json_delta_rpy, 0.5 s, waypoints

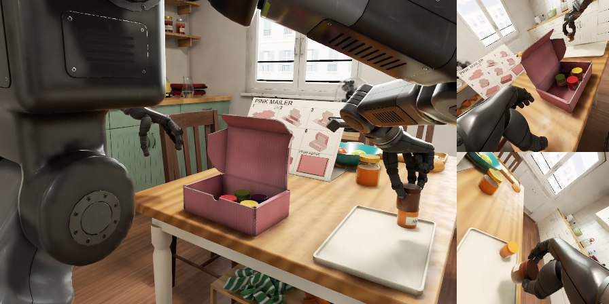R 554 -352 127, 10 -26 -96, 92 -34 19, 38, tips 15 19 124, 24 71 125, 6 73 126, -10 43 55, -22 42 51. L 391 242 153, 0 -25 -97, -84 52 -13, 76, tips 15 -1 124, 21 -92 125, 4 -92 125, -13 -93 122, -28 -94 107. Base. Camera -218 -454 353, 78 59 -22, 61 -79 1

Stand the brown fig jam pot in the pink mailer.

{"right": {"position": {"x": -121.0, "y": 145.8, "z": 6.9}, "rotation": {"roll": 0.1, "pitch": 0.0, "yaw": 23.6}, "grip": 0.24, "thumb": {"thumb_x": 0.5, "thumb_y": 13.3, "thumb_z": -2.2}, "index": {"index_x": -0.7, "index_y": -5.1, "index_z": -1.0}, "middle": {"middle_x": -0.1, "middle_y": -6.3, "middle_z": -1.5}, "ring": {"ring_x": -0.1, "ring_y": 0.3, "ring_z": -0.2}, "little": {"little_x": 0.4, "little_y": 0.0, "little_z": 0.0}}, "left": {"position": {"x": -0.7, "y": 0.2, "z": 0.3}, "rotation": {"roll": 0.0, "pitch": -0.1, "yaw": 0.0}, "thumb": {"thumb_x": 0.3, "thumb_y": 0.7, "thumb_z": 0.2}, "middle": {"middle_x": 0.0, "middle_y": -0.2, "middle_z": 0.0}, "ring": {"ring_x": 0.0, "ring_y": -0.2, "ring_z": 0.0}, "little": {"little_x": -0.4, "little_y": -0.7, "little_z": -0.4}}, "base": {"forward": 0.1, "left": -0.2, "turn_left": 0.0}}
